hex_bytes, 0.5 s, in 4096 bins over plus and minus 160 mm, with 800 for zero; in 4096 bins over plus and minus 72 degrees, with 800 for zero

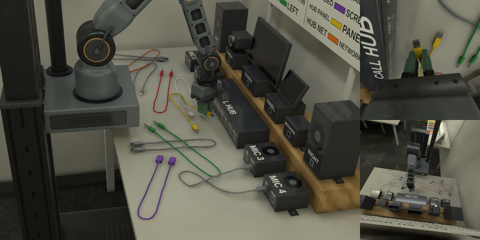R 121 823 1448, 0 100 0, -74 0 -67, 14. Base. Camera 889, 2 51 86, 100 -4 0

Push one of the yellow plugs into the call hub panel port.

7E57F38898028022A4FFF800800800
